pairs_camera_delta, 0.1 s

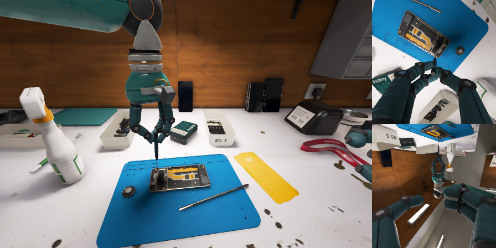R 220 33 179, -87 -23 43, -49 42 -76, 33, tips 0 -26 130, 12 25 131, -12 24 131. L -75 28 329, -1 88 47, -81 27 -52, 0, tips 0 9 145, 12 -7 147, -12 2 144. Base. Head -1 29. Camera 1047, 0 -88 -48

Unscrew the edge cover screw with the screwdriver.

R: position x=+0 y=+0 z=+0 grip=+1 thumb thumb_x=+0 thumb_y=+0 thumb_z=+0 index index_x=+0 index_y=+0 index_z=+0 middle middle_x=+0 middle_y=+0 middle_z=+0 | L: position x=+0 y=+0 z=+0 thumb thumb_x=+0 thumb_y=-11 thumb_z=-5 index index_x=+0 index_y=+18 index_z=-9 middle middle_x=+0 middle_y=+4 middle_z=-2 | base forward=+0 left=+0 turn_left=+0.0 | head pan=+0.0 tilt=-0.2
